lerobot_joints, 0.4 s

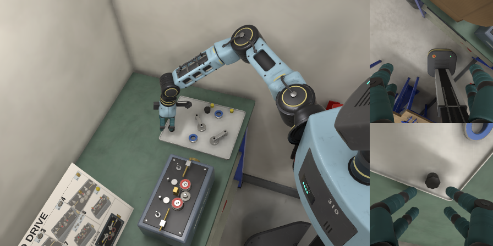R joints 70 90 -99 86 91 -49 -85, 405 -570 907, 20 -3 -98, 17 99 0, 43, tips 18 -29 131, 19 29 131, -19 29 131, -19 -29 131. L joints 113 51 -86 117 -66 103 -20, 378 162 1217, 0 0 -100, 0 -100 0, 112, tips 19 66 131, 19 -66 131, -19 -66 131, -19 66 131. Torso joints 794. Base. Camera 419 207 1978, -7 -57 -82, -96 25 -10
{"right_j1.pos": 70.1, "right_j2.pos": 90.0, "right_j3.pos": -98.9, "right_j4.pos": 85.7, "right_j5.pos": 91.1, "right_j6.pos": -49.5, "right_j7.pos": -84.6, "right_grip.pos": 38, "right_thumb_x.pos": 18.3, "right_thumb_y.pos": -29.5, "right_thumb_z.pos": 131.0, "right_index_x.pos": 18.6, "right_index_y.pos": 29.5, "right_index_z.pos": 131.0, "right_middle_x.pos": -18.6, "right_middle_y.pos": 28.5, "right_middle_z.pos": 130.9, "right_ring_x.pos": -18.6, "right_ring_y.pos": -28.7, "right_ring_z.pos": 130.7, "left_j1.pos": 113.1, "left_j2.pos": 50.6, "left_j3.pos": -85.6, "left_j4.pos": 117.1, "left_j5.pos": -66.4, "left_j6.pos": 102.5, "left_j7.pos": -20.2, "left_grip.pos": 100, "left_thumb_x.pos": 18.6, "left_thumb_y.pos": 66.1, "left_thumb_z.pos": 131.0, "left_index_x.pos": 18.6, "left_index_y.pos": -66.1, "left_index_z.pos": 131.0, "left_middle_x.pos": -18.6, "left_middle_y.pos": -66.1, "left_middle_z.pos": 131.0, "left_ring_x.pos": -18.6, "left_ring_y.pos": 66.2, "left_ring_z.pos": 131.0, "t1.pos": 794.0, "forward.pos": 0.0, "left.pos": 0.0, "turn_left.pos": 0.0}

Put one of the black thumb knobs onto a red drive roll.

{"right_j1.pos": 69.3, "right_j2.pos": 89.0, "right_j3.pos": -99.5, "right_j4.pos": 85.0, "right_j5.pos": 91.2, "right_j6.pos": -48.1, "right_j7.pos": -84.0, "right_grip.pos": 31, "right_thumb_x.pos": 18.3, "right_thumb_y.pos": -25.5, "right_thumb_z.pos": 131.0, "right_index_x.pos": 18.6, "right_index_y.pos": 24.5, "right_index_z.pos": 130.0, "right_middle_x.pos": -18.6, "right_middle_y.pos": 23.5, "right_middle_z.pos": 129.9, "right_ring_x.pos": -18.6, "right_ring_y.pos": -23.7, "right_ring_z.pos": 129.7, "left_j1.pos": 113.1, "left_j2.pos": 50.6, "left_j3.pos": -85.6, "left_j4.pos": 117.1, "left_j5.pos": -66.4, "left_j6.pos": 102.5, "left_j7.pos": -20.3, "left_grip.pos": 100, "left_thumb_x.pos": 18.6, "left_thumb_y.pos": 66.1, "left_thumb_z.pos": 131.0, "left_index_x.pos": 18.6, "left_index_y.pos": -66.1, "left_index_z.pos": 131.0, "left_middle_x.pos": -18.6, "left_middle_y.pos": -66.1, "left_middle_z.pos": 131.0, "left_ring_x.pos": -18.6, "left_ring_y.pos": 66.2, "left_ring_z.pos": 131.0, "t1.pos": 794.0, "forward.pos": 0.1, "left.pos": 0.0, "turn_left.pos": 0.0}
